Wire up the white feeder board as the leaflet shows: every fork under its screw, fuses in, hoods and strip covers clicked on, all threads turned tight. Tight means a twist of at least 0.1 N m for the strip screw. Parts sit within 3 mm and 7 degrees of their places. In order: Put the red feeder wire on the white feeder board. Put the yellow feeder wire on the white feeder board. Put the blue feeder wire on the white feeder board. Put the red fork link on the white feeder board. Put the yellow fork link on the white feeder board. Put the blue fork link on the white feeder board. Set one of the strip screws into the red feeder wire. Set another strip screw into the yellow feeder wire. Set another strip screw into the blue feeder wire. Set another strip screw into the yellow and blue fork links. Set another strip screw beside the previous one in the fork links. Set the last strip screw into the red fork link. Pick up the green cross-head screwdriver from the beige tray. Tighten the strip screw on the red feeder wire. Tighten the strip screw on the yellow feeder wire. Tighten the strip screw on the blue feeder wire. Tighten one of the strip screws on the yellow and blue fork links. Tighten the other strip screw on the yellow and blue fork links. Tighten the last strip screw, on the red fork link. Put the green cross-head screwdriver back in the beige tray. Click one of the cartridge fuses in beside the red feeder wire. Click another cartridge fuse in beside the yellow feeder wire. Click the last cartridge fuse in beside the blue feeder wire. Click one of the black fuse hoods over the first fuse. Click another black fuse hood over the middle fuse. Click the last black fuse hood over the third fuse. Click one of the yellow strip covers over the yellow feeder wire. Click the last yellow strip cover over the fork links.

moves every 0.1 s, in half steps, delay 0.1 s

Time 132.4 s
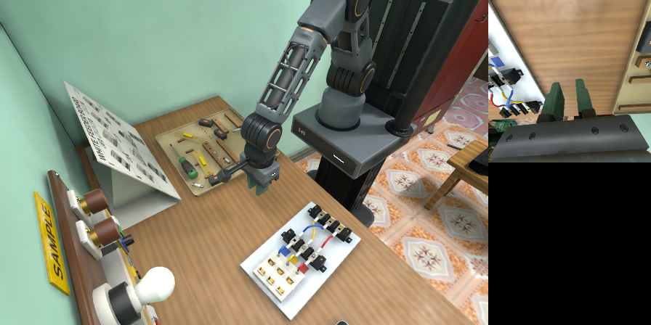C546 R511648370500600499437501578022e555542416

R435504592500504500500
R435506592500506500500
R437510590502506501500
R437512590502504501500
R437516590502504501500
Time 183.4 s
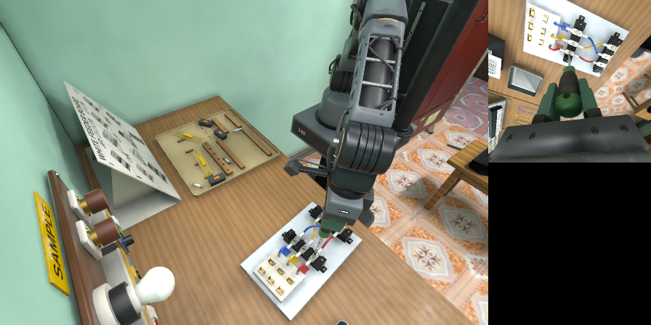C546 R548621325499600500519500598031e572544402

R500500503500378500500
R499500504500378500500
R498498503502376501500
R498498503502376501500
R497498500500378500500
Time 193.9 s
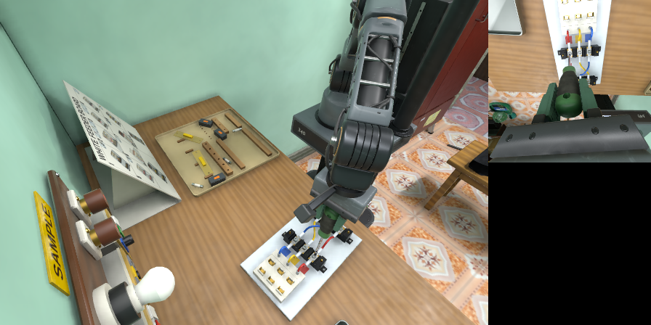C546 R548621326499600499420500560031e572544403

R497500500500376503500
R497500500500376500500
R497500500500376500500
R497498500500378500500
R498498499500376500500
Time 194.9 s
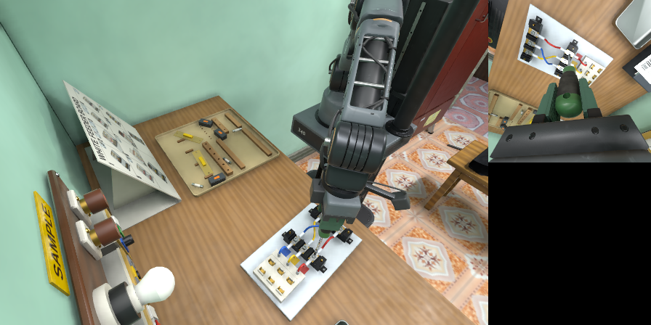C546 R547622325502600500489500401031e571545402

R503504502500590500500
R502502501500614500500
R502502501500618497500
R502502501498618499500
R503502502498616499500
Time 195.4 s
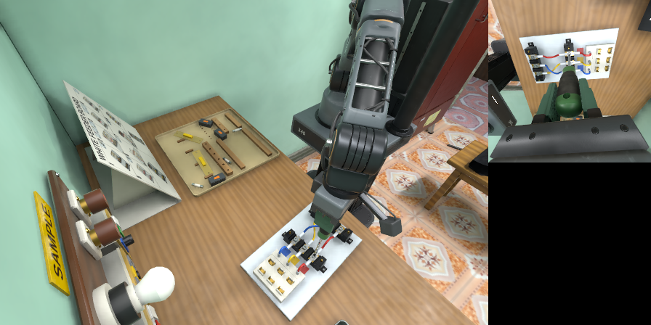C546 R547623326500600499425499434031e572544403

R503502500500616500500
R504502498498618499500
R502502497498618499500
R501502498498618499500
R501502498498618499500
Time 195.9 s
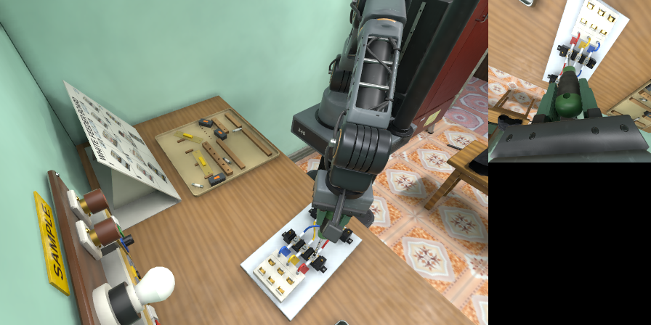C546 R548623326499600499406499534031e572544403

R501502498498618499500
R501502496498618499500
R501502496498618499500
R498502496498618499500
R498504496498616499500
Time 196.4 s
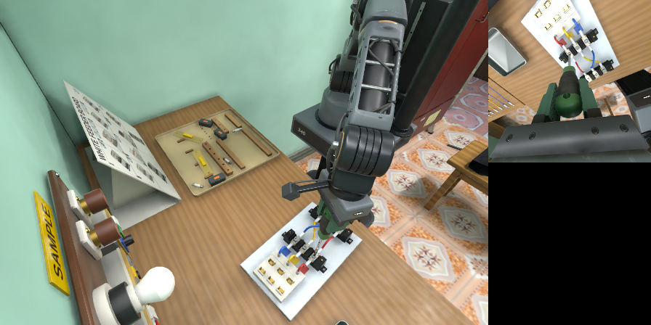C546 R548623325498600500486499599031e572545402

R498502496498618499500
R498502499499618502500
R497502498499616502500
R496502499498616499500
R496502499498616499500
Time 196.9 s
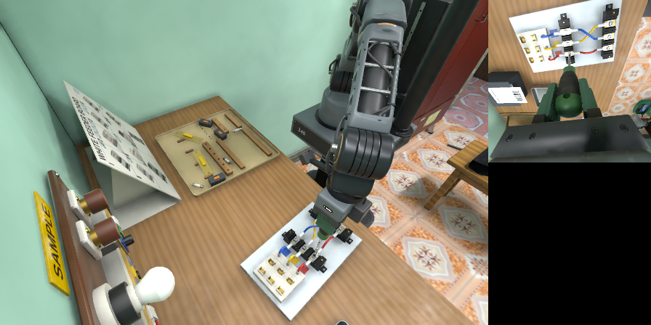C546 R548623325499600501580500560031e572546401

R497502500500610500500
R498502499500570500500
R500502500500526500500
hold
R500500500
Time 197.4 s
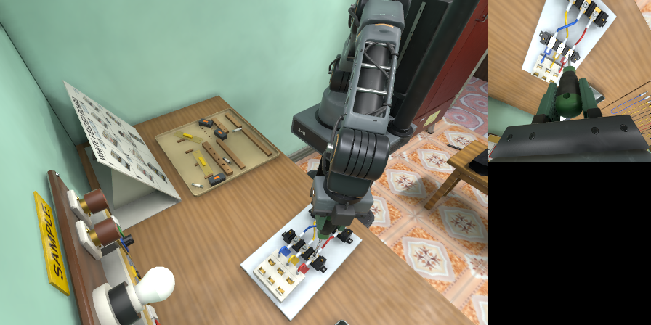C546 R547623325501600501600499491031e571546400

R500500500500496500500
R500494500500474500500
R500486500500448500500
R503488500500416500500
R503494500500390500500
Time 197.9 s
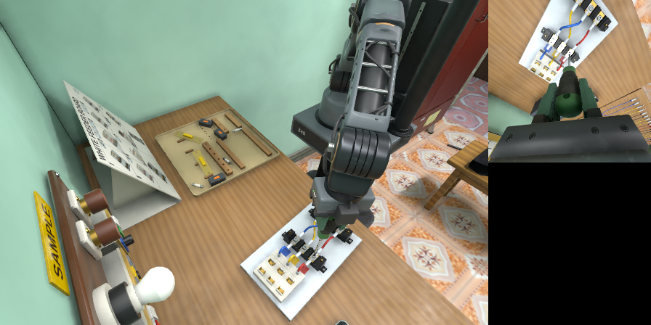C546 R547622325500600501600499510031e571546401

R502498501500380500500
R502498501500380500500
R502500504500378500500
R502500504500376500500
R500498503500376500500
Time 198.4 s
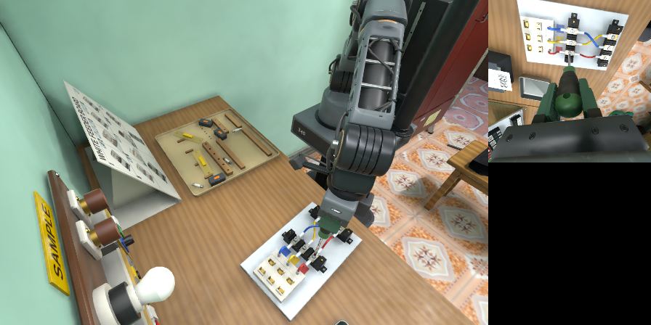C546 R548621325499600501541500591031e572545401

R500498503500378500500
R500500503500378500500
R499500504500378500500
R498500503500376500500
R498500503500376500500
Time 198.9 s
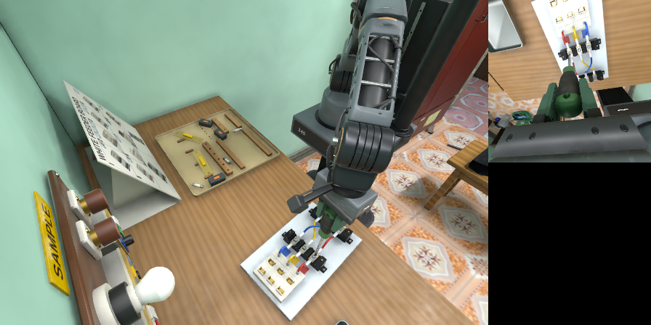C546 R548621326499600499435500576031e572544403

R497498500500378500500
R497498500499378502500
R497500500499376502500
R497500500502378501500
R497500500502378501500
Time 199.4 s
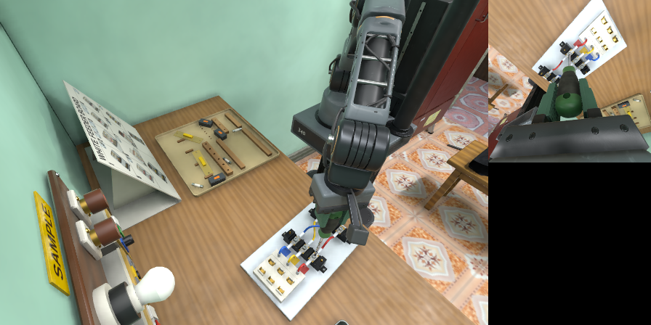C546 R547621326500600498403500474031e572544403

R497500498500378500500
R498498499500378500500
R498500499500386500500
R498508499500426500500
R498514499500480500500
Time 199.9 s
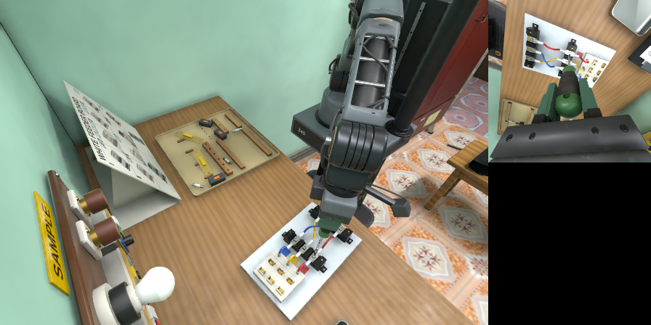C546 R547621326502600499479500402031e571544402

R500510500500542500500
R502504504500590500500
R502502504500612500500
R503502502500618500500
R503502500500618500500
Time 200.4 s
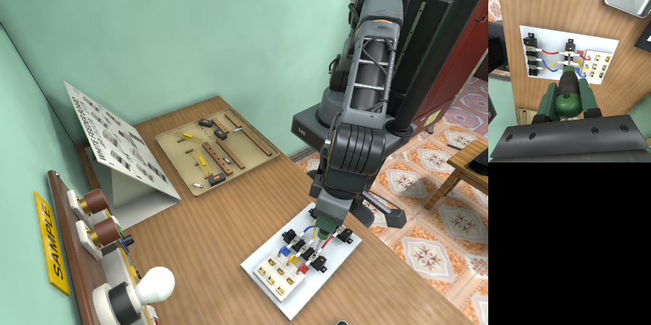C546 R547623326501600498441499419031e571544402

R503502500498616499500
R503502500498616499500
R503502500498618499500
R504502498498618499500
R502502497498618499500
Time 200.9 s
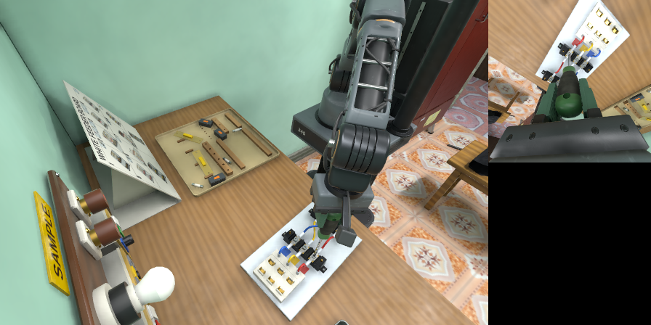C546 R548623326499600499401499513031e572544403

R502502497498618499500
R500502497498618499500
R500502497498618499500
R500502497498618499500
R500502497498616499500
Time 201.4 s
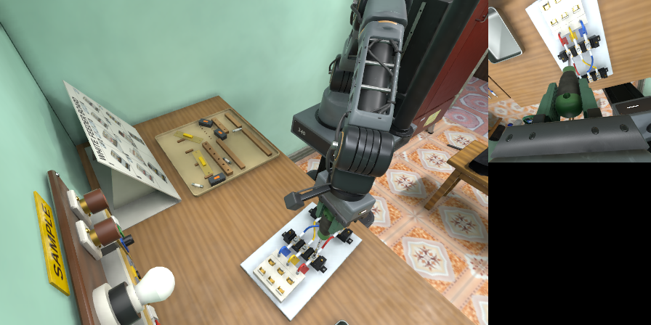C546 R548623325498600500465499594031e572545402

R498502496498618499500
R498502496498618499500
R497502498498616499500
R497502498497618500500
R497502498500618500500
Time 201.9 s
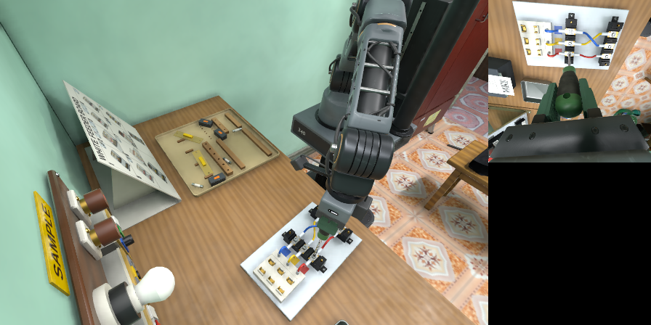C546 R548623325499600501565499576031e572546401

R497502498500616500500
R497502500500610500500
R497502500497570500500
R499502502500528500500
hold
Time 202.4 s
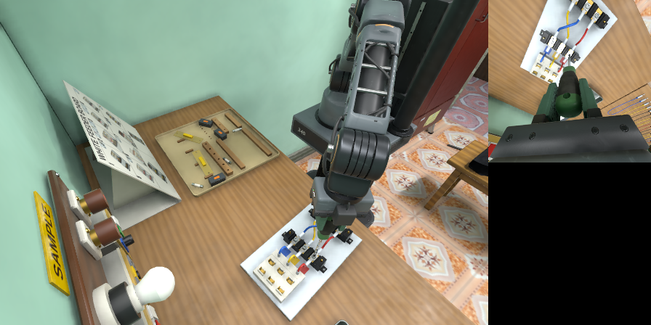C546 R547623325501600501600499493031e571546401

R500502500500500500500
hold
R500500500500494500500
R500494500500474500500
R501486498500448500500
R501486498500414500500
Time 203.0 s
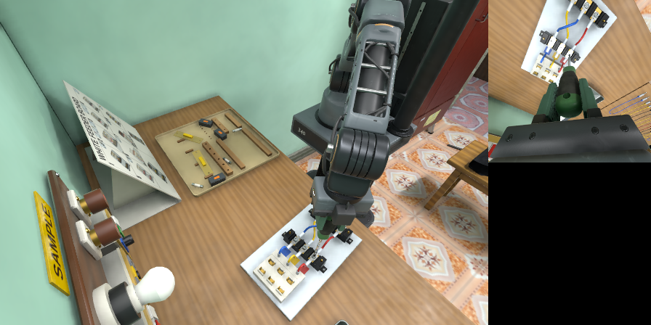C546 R547623325501600501600499498031e571546401

R503494500500390500500
R502500501500380500500
R503500502500378500500
R502498504500376500500
R502498504500378500500
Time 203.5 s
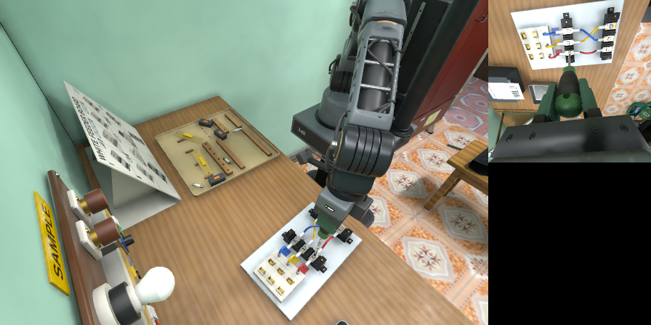C546 R548622325500600501560499580031e572545401

R500500503500378500500
R500500503500378500500
R499500502500378500500
R498500503500378500500
R498500503499376502500
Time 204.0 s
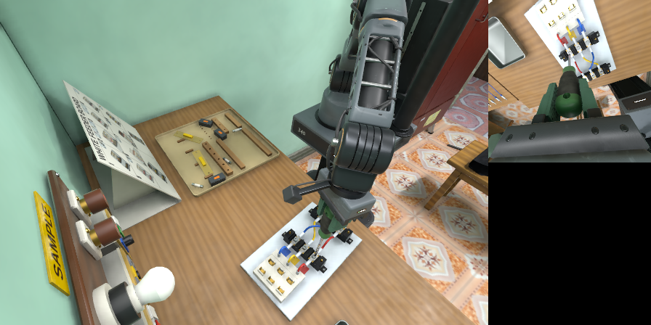C546 R548622325499600500454500589031e572544402

R498498503499378502500
R498498503502378501500
R497500500502378501500
R497500500500378500500
R497498500500378500500
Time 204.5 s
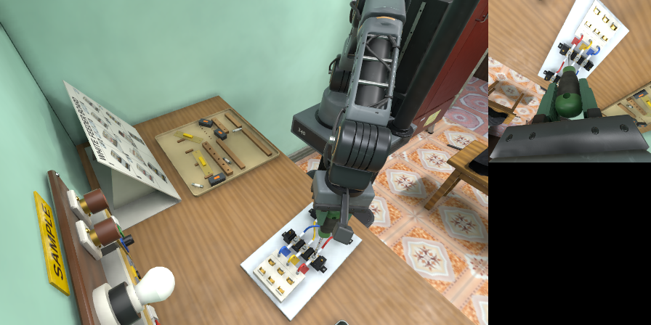C546 R547622326500600499400500497031e572544403

R497498500500376500500
R498500499500378500500
R497500498500378500500
R497500498500384500500
R498508499499426502500
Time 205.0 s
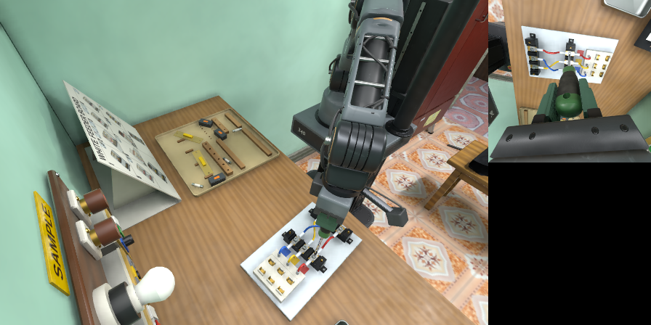C546 R547622326502600499459500409031e571544402

R500514500499478502500
R502510501500540500500
R502504501500586500500
R503502502500608500500
R503502502500612500500
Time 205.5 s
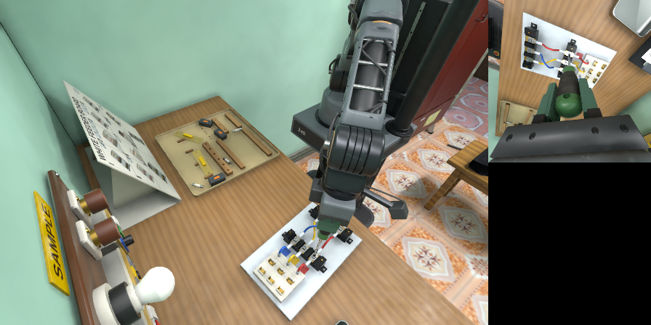C546 R547623326501600499461499408031e571545402

R502502501500612497500
R502502501500604497500
R503502500498568499500
hold
hold
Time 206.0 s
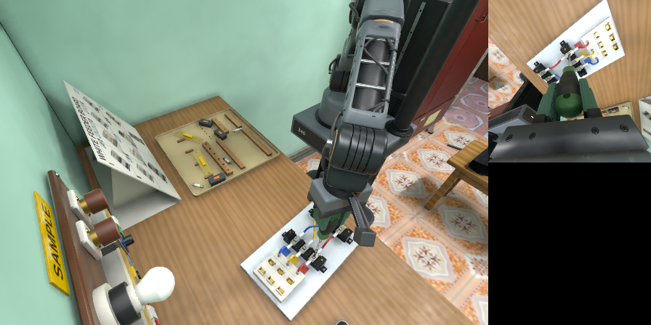C546 R547623326500600498404499473031e572544403

hold
R501502498500534497500
R501502498500570497500
R503500500498584499500
R503500500498580499500
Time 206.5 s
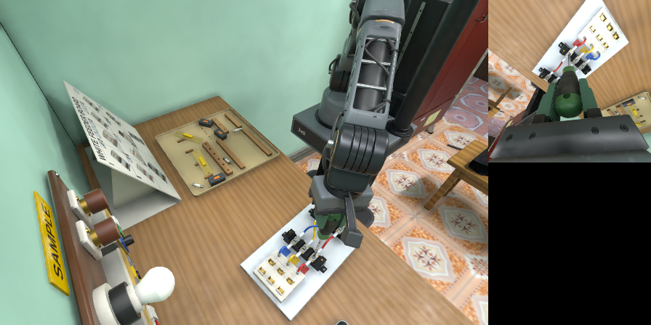C546 R547623326500600499400500499031e572544403

R501500498498550499500
R501500498498518499500
hold
hold
R500500497498534499500
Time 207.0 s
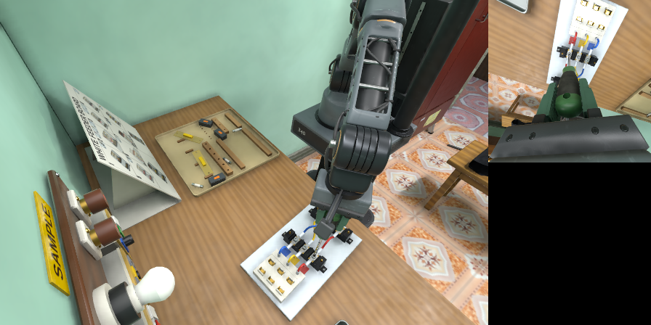C546 R548623326499600499407499536031e572544403

R501500498498570499500
R501500498498586499500
R501500498498580499500
R500500497498550499500
R501500498498518499500
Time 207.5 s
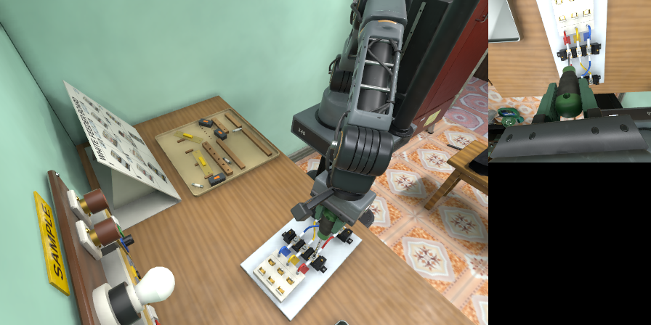C546 R548623326498600500439499579031e572544402

R500500500498504499500
hold
R500500500498504499500
R501500498498526499500
R500500497498550499500
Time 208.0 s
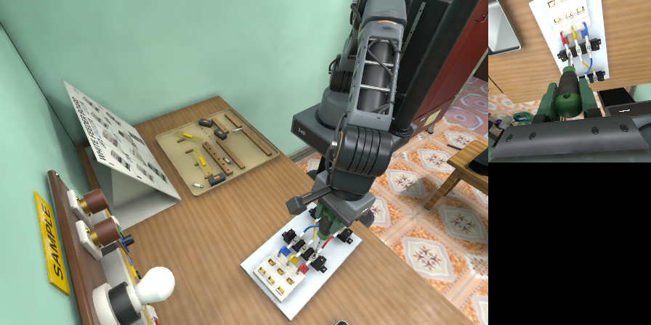C546 R548623326499600500446500584031e572544402

R500500497498560499500
R500500497498558499500
R501500498498538499500
hold
hold
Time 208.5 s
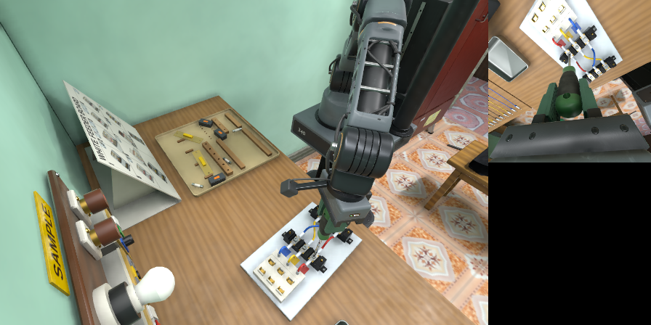C546 R548623325499600501486499599031e572545401

R500500500498504499500
hold
hold
R501488498498500499500
R501476498500494500500
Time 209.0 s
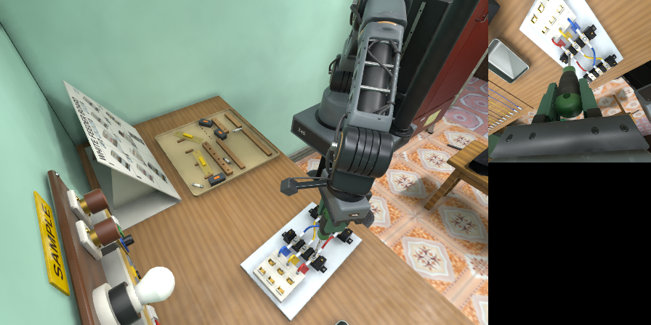C546 R548623325499600500487500599031e572545402

R498472499498470499500
R496482505498440499500
R494498505500414500500
R494500505502398501500
R494498505502392501500
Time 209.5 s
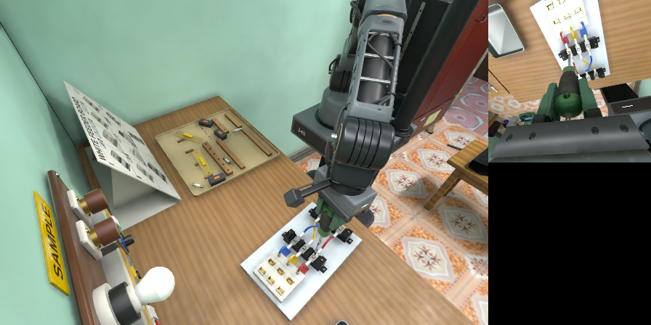C546 R547620326499600499442500582031e572544403

R494498505502392501500
R494500505500390500500
R494500505500388500500
R494500505500390500500
R495500506500390500500
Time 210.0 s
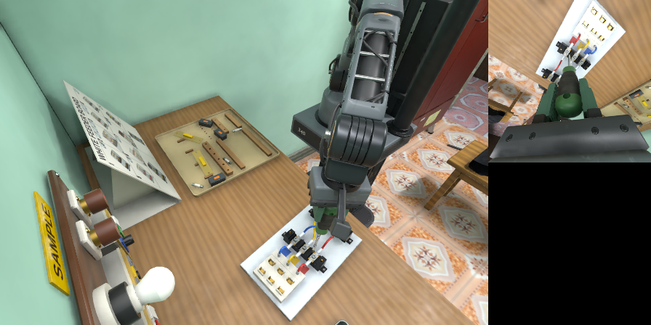C546 R545620327500600499400500495031e572543404

R495500506500390500500
R492500507500390500500
R492500507502390501500
R494498505500390500500
R494498505500388500500
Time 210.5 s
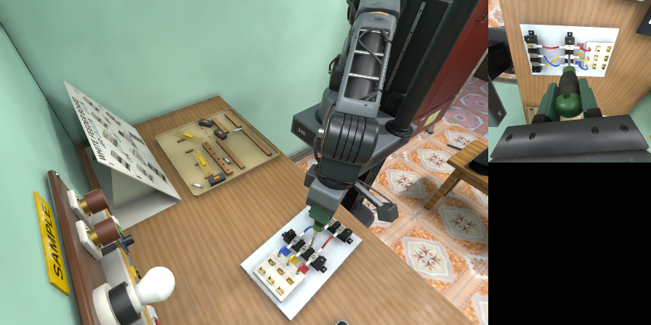C546 R544620329501600500451500413031e571543405

R494500505500390500500
R494500505499390502500
R495500506500392500500
R495498506500402500500
R495500504500418500500
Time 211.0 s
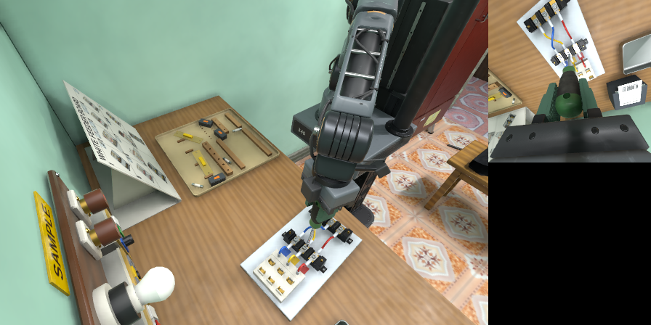C546 R542620330501600500546500411031e570543405

R496500502500452500500
R499500502500482500500
hold
hold
R500504500500500500500
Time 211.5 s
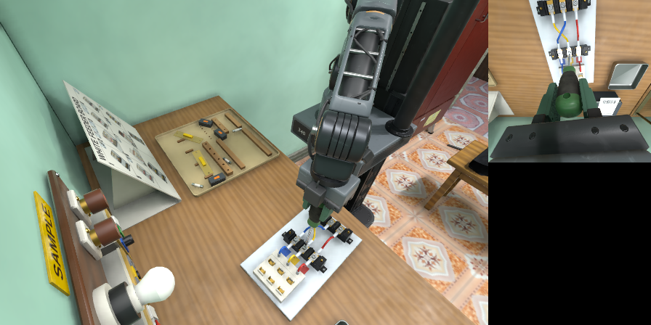C546 R542620330501600501570500429031e570543405

R500510500
R500514500
R499514502500506500500
R499508502500546500500
R499502502500592500500
